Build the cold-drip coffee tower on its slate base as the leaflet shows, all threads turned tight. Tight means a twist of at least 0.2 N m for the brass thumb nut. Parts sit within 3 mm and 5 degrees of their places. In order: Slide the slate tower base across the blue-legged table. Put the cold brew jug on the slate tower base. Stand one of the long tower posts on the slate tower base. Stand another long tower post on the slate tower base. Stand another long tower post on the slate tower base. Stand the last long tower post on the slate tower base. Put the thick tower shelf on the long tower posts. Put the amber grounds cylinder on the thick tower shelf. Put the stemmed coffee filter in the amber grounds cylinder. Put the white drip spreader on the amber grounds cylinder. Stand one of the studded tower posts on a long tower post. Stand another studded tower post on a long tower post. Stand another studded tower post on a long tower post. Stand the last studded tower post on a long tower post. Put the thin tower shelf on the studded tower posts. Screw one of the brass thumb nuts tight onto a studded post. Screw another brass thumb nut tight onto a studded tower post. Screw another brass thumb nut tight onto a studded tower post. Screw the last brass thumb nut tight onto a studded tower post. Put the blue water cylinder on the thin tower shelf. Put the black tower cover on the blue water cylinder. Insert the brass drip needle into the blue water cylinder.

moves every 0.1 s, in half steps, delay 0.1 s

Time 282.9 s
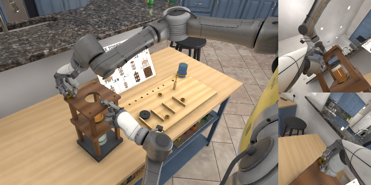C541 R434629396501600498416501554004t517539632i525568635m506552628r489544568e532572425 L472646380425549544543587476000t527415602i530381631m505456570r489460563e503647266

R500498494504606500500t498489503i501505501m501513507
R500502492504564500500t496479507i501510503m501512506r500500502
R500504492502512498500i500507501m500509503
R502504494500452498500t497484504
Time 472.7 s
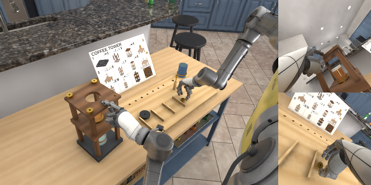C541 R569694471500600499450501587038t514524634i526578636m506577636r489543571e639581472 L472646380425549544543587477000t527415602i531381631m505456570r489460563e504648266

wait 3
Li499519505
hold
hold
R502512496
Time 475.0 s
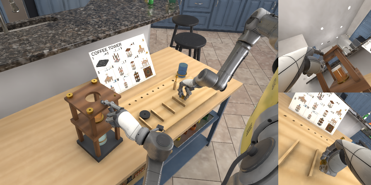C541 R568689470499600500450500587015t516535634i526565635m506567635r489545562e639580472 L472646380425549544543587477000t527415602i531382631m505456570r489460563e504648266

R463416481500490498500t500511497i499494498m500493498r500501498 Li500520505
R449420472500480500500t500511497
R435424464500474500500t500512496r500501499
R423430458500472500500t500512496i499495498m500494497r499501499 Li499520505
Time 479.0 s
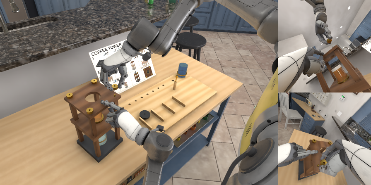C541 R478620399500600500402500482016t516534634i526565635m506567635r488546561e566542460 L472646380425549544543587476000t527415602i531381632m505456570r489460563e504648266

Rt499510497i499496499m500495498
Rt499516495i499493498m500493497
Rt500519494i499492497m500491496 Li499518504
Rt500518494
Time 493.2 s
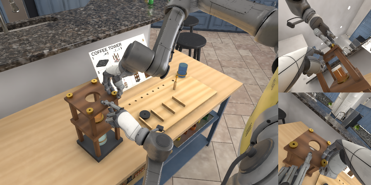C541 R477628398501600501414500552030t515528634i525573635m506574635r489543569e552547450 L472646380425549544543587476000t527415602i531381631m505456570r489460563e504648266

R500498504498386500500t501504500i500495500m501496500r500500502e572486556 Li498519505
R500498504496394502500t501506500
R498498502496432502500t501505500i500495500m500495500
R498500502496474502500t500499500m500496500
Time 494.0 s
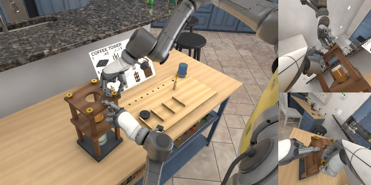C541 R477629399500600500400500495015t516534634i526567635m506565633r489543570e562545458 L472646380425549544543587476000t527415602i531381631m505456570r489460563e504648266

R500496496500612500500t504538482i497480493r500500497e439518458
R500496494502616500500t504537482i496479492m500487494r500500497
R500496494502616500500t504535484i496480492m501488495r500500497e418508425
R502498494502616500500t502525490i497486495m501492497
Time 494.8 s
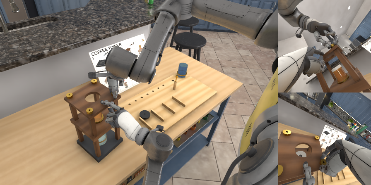C541 R477629398500600500490500600017t516533633i527568636m505566634r489543567e537552434 L472646380425549544543587476000t527415602i531381631m505456570r489460563e504648266

R500498500500460500500i500501500m500500499
R504498500500412500500t500498500i500503500m500502499e540478549
R506498502500390500500t499495501i500505500m500505500r500500501
R506496502500386500500t499495501i499504500m501507501r500500503e570486574
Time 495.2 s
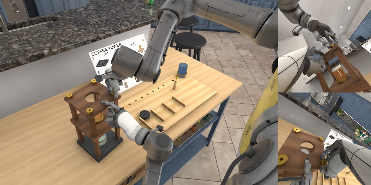C541 R477628398501600500443500582023t515531633i527571635m505570633r489543567e544549442 L472646380425549544543587476000t527415602i531381631m505456570r489460563e504648266

R504498502498386500500m501506502r500500503e580490579
R502498502498384502500t500502501i499497500m501501502r500500503
R500498504498384502500t501505500i500495500m501495501e574490558
R500498504496392502500t501506500i500495500m501495500
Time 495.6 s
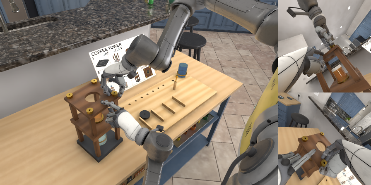C541 R477628398501600502400501502022t515531634i526569636m507571635r489543571e559547456 L472646380425549544543587476000t527415602i531381631m505456570r489460563e504648266

R498498502496432502500i500496500m500495500
R498500502t500504499m500498499
R500502500498496500500t502517494i499493497m499493497r500500498
Rt503527490i498488495m499489495r500500497
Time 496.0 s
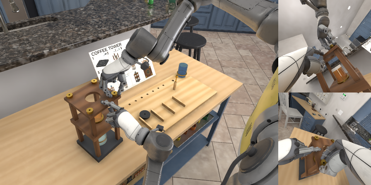C541 R477629398500600501402500482017t516534634i526567635m507567634r489543571e563545458 L472646380425549544543587476000t527415602i531381631m505456570r489460563e504648266

Rt503530488i497486494m499489495r500500497
Rt503533486i497483494m500488495r500500497
Rt503533486r500500497 Li499521506
Rt503533486i497482494m500488495r500500497
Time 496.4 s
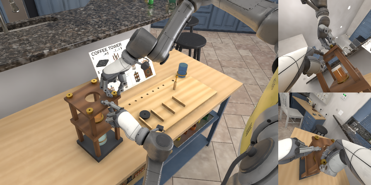C541 R477629398500600500402500482014t516536634i526566635m506565634r489543566e563545458 L472646380425549544543587476000t527415602i531381631m505456570r489460563e504648266

R498498498500508500500t502528489i497485495m500489496r500501497
R498498498500548500500t502524491i498488496m500491497r500501497e480516489 Li499520505
R498496500500590500500t501520493i498491497m500494497r500501497 Li499519505
R498496498500612500500t500515495i498493498m500496498r500501497e439518458
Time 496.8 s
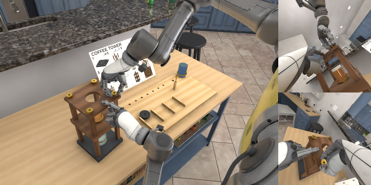C541 R477629398500600499401501514014t516535634i526566635m506566634r489545562e560548457 L472646380425549544543587476000t527415602i531381632m505456570r489460563e504648266

R500496496502616500500t500511496i498495498m500497498e424506438
R500496494502616500500t500509497m500498499r500501499 Li499518504
R502496494502616500500t500507498i499495498m500498499e422508421
R500496496504618498500t500503500i500498500m500499500 Li499519504
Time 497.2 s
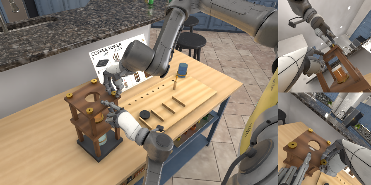C541 R477629398499600498444501583016t516534634i526567635m506567634r489546560e545550444 L472646380425549544543587476000t527415602i531381631m505456570r489460563e504648266

R500498496504608498500t500501500i500500501m500499500r500499500 Li499520504
R500498496504568498500t500500499i500501500m500501500
R500500500502520498500t500500499
R502498502502460500500t500499500i500501500e513488516 Li498520505
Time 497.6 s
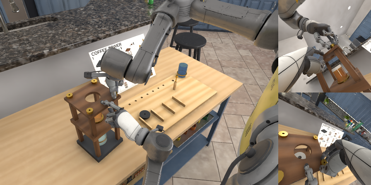C541 R476629398500600499490501600019t516533633i526568636m506569635r489545561e537553434 L472646380425549544543587476000t527415602i532382631m505456570r489460563e504648266

R504498500500412500500t499497501i500503500m500502500
R506496500500390500500t499494501i500506500m500505500r500499503e560478570
R506498502500386500500m501506500r500499506
R504496504498384502500t500497500r500499506e580490577
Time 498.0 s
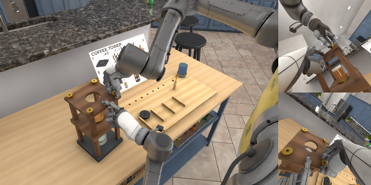C541 R477628398501600501428500569029t515528634i526573636m506574635r489544564e548549446 L472646380425549544543587476000t527415602i531382631m505456570r489460563e504648266

R502498504498384502500t501504500i499497500m500499501r500500508
R500498504498384502500t501507500i499494500m500495501e572488556
R500498502498392500500i500494500m500495500 Li498520506
R500498502496432502500t500501500i500495500m500494500
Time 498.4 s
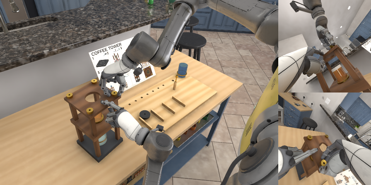C541 R477628398501600502400501493022t515531635i525569636m507571636r489544571e561545457 L472646380425549544543587476000t527415602i531381631m505456570r489460563e504648266

R498500500496474502500t501505498i500498499m500498499
Rt502516495i499494497m500494497r500500498 Li499519505
R500500500498508500500t502523493i499491497m499492496r500500497
R500498500498548500500t503530489i498488496m499489495r500500497e486518494
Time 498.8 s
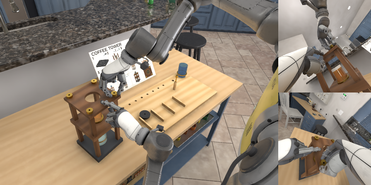C541 R477629398500600500401500484016t516534634i526566635m507566634r489544570e563545458 L472646380425549544543587476000t527415602i531381631m505456570r489460563e504648266

R500496498500590500500t505539482i497482493m499486494r500500497
R498496496500612500500t504536483m500487494r500500497e439520458 Li499518505
R498496496502616500500t503533485i497482493m500488495r500500497
R500496494504616500500t503529488i497484494m500490496r500500497e420508429 Li500518504
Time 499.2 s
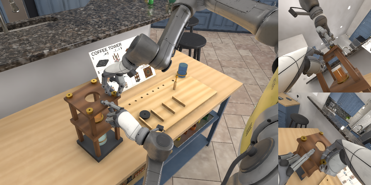C541 R477629398500600498415501553014t516536634i526566635m507565633r489544566e553549451 L472646380425549544543587476000t527415602i530381631m505456570r489460563e504648266

R502498494504616500500t502521493i498489497m500493498e419510417
R500498494502616500500t500507498i499496499m500497499r500500501
R498498494502608498500t500500499i500500499m500500499e437506420 Li499519504
R498500496502570498500t500500499i500501499m500500499e458490441
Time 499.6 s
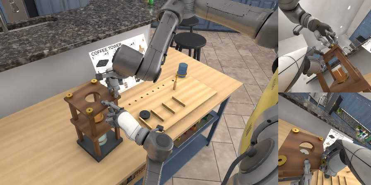C541 R477629398499600498481501598017t516534634i526567635m507566634r489544565e539552436 L472646380425549544543587476000t527415602i531381631m505456570r489460563e504648266

R498500498504520498500t500500499i500501500e483480471
R502498500502460500500i500501500m500499499
R504498500500412500500t500498500i500503500m500501499 Li499519505
R506498502500390500500t499494500i500505500m500505500r500500502
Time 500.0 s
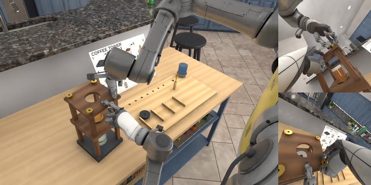C541 R476629397500600500461500592020t516533633i526569635m507569634r489544566e541548438 L472646380425549544543587476000t527415602i531381631m505456570r489460563e504648266

R506496502500386500500t499494501m500506501r500500504
R504496502498384502500t499497501i499502501m500506502
R502498504498384502500t500501501i499500501m500501502r500500503e582496573
R500500506498386500500t501505500i499496500m500496500
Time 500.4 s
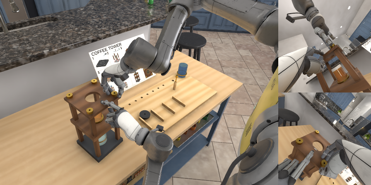C541 R477628398501600501405500533030t515528634i526573636m507576636r489544570e555547453 L472646380425549544543587476000t527415602i532381631m505456570r489460563e504648266

R498496504496394500500t501506500i500494500m500495500 Li498520506
R498498502496432502500t501505500i500494500m500494500r500500501e531482519
R500500500t500499500m500495500
Rt500505499i500498499m500498499
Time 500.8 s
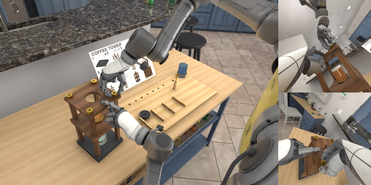C541 R477628398500600501402500482020t515531635i525567636m507568636r489544571e562543457 L472646380425549544543587476000t527415602i531381631m505456570r489460563e504648266

R500500500498508500500t501515495i499494497m500496497r500500497
R500498500498546500500t502522493i499491497m500493497 Li499519505
R500496500500590500500t503526490i498489496m500491496r500500497e463524479
R500496498500612500500t503533486i497484494m499488494r500500497
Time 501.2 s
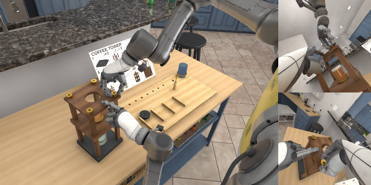C541 R477629399501600499401501514016t516534634i526566635m507566634r489544568e560547456 L472646380425549544543587476000t527415602i531381631m505456570r489460563e504648266

R500496494502616500500t504535485i497482493m499487494r500500497e426512442
R500496494502616500500t504535485r500500497e420504427
R502496494504616500500t503527490i498486495m500490496 Li500519504
R500498494504616498500t501509498i499495499m500497499r500500501
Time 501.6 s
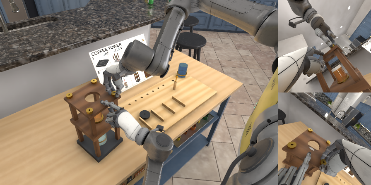C541 R477629398500600499444501583014t516535634i526566635m506565634r489544565e545549443 L472646380425549544543587476000t527415602i531381631m505456570r489460563e504648266

R498498496502608498500t500499500i499500500m500500499e438522426
R498500496502570498500i499501500m500500499
R500500498502520498500t500500499m500500499 Li499519505
R502500500502460500500t500499500i500501500m500499500
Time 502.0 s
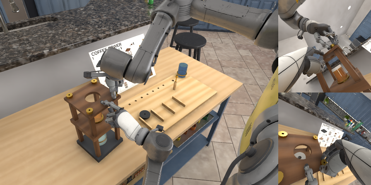C541 R476629398500600499491501600019t516533634i525568635m506569634r489544566e537552434 L472646380425549544543587477000t527415602i532381631m505456570r489460563e504648266

R504498500502412500500t500497500i500503500m500501500e540484551
R506496502500390500500t499496500i500504500m500502500e560480570
R506496502498384500500i500503500m500502499e574482578
R504498502498384502500t500499500
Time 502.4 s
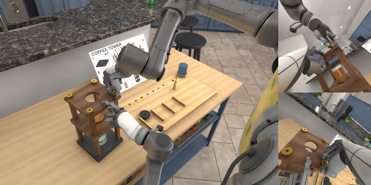C541 R476628398501600501420501560026t515529634i525572635m506571633r489544566e548548446 L472646380425549544543587476000t527415602i532381631m505456570r489460563e504648266

R502498504498384502500t500502500i501499500m500501501r500500505e580494571 Li498520505
R500498504498386502500t501504500i501496500m500499502
R500498504498394502500i500496500r500500504e555474536
R500500502496432502500t500499500i500496500m500496500
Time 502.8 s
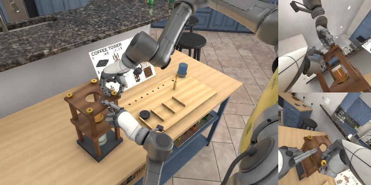C541 R477629398501600502400501494022t515531634i526568635m506570635r489544571e561545457 L472646380425549544543587476000t527415602i531381631m505456570r489460563e504648266

R500498502496474502500t500499500i499500500m500498500
R500500500t501511497i499496498m500496498r500500499
Rt503527491i498488496m500490495r500500497
R500500500t505541482i498481493m499483492r500500497
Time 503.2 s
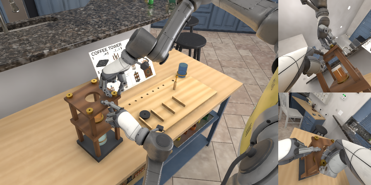C541 R477629398500600500402500482016t516533633i525566634m506566633r489544570e563544458 L472646380425549544543587476000t527415602i531381631m505456570r489460563e504648266

Rt505543479i497480492m499483492r500500497
Rt505543478i496479491m499483492r500500497
Rt505540480i496480492m500484493r500500497
R498498498500508500500t504535484i498482493m501488494r500500497
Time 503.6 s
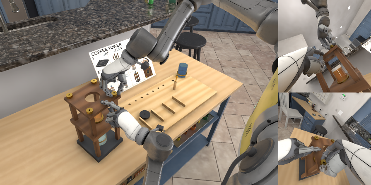C541 R477629398500600500402500482014t516535633i524566635m505564633r489544566e563544458 L472646380425549544543587476000t527415602i531381631m505456570r489460563e504648266

R500498498500546498500t503530488i499485495m501491496r500501497
R500498498500590498500t502525491i499488496m500493497r500501497
R500498496500612500500t501520493i498490497m500495498r500501497e437522456
R500498494502616500500t501517494i498492497m500496498
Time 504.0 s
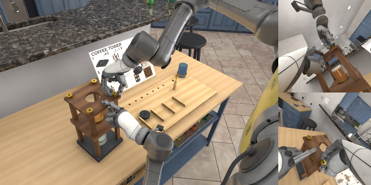C541 R477629399500600498406501534015t516534634i526566635m506565634r489545562e557548454 L472646380425549544543587476000t527415602i531381631m505456570r489460563e504648266

R502498492504616500500t500514496m500497499r500501498e418510427
R502500494504616500500t500511497i499494498m500498499e419512417 Li500520505
R500500494502616498500t500504499i500497499m500499499r500500501
R500500494502608498500t500500499i501500500m500499500
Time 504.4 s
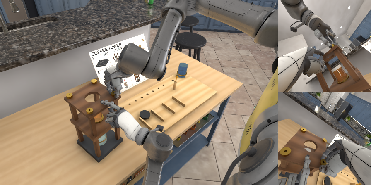C541 R477629398499600498472501596017t516533634i526567635m506567634r489545561e542551440 L472646380425549544543587476000t527415602i531381631m505456570r489460563e504648266

R498500496504568498500t500499500i500501500m500499500e462514451
R498500498504518498500m500499500
R502500500502460500500t500499500i500501500m500499499
R506500500500414500500t500497500i500503500m500501499 Li498520505
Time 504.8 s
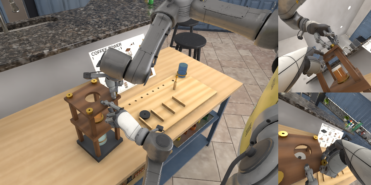C541 R476629398500600500479500598019t516532634i526567635m506569635r489545562e538552436 L472646380425549544543587477000t527415602i532381631m505456570r489460563e504648266

R508498502500390500500t499495500i500505500m500504499r500499503e562478572
R506496502498384500500i500505500m500506500r500499505e570480572
R504496502498384500500r500499506
R502496504498386502500t500501500i500499500m501500501r500499507e578492567
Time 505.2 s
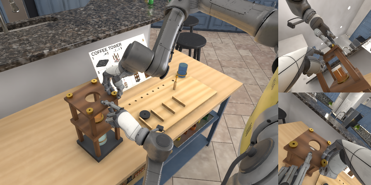C541 R477629398501600501414501552029t515528634i526573635m506574634r489544567e552549450 L472646380425549544543587476000t527415602i531381631m505456570r489460563e504648266

R500498504498386502500t501504500i500496500m501495501
R500498504496392502500t501504501m500495501r500500502
R498498502496432502500i500496500m500495500
R498500502496474502500t500503500i500496500m500496500
